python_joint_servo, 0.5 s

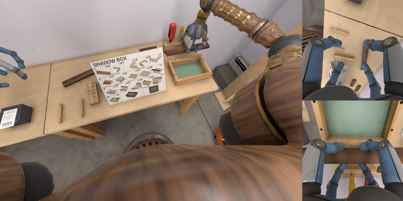R joints 65 80 -88 92 81 -92 -19, 695 -473 152, 0 2 -100, 70 71 1, 66, tips 0 -44 178, 41 -2 178, -1 42 178, -41 2 178. L joints 80 98 -85 104 99 -92 -92, 594 531 304, 0 -1 -100, 46 89 -1, 88, tips 0 54 179, 53 0 179, 0 -54 179, -54 0 179. Torso joints 321. Base. Camera 96 -16 743, 40 -11 -91, -26 -97 0
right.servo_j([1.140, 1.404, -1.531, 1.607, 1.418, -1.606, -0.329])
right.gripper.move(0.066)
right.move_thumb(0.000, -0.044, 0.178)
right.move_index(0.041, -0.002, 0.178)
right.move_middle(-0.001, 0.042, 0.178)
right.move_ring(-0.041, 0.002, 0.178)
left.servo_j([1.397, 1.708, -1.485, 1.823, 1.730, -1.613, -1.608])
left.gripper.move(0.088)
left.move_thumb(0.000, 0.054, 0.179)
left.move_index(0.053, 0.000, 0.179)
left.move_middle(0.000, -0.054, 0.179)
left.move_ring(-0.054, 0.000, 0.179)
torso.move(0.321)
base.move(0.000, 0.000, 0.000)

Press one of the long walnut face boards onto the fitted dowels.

right.servo_j([1.141, 1.362, -1.582, 1.592, 1.369, -1.556, -0.334])
right.gripper.move(0.051)
right.move_thumb(0.000, -0.032, 0.173)
right.move_index(0.027, 0.009, 0.172)
right.move_middle(0.010, 0.029, 0.172)
right.move_ring(-0.024, -0.010, 0.171)
left.servo_j([1.395, 1.710, -1.486, 1.826, 1.724, -1.611, -1.604])
left.move_ring(-0.053, 0.000, 0.179)
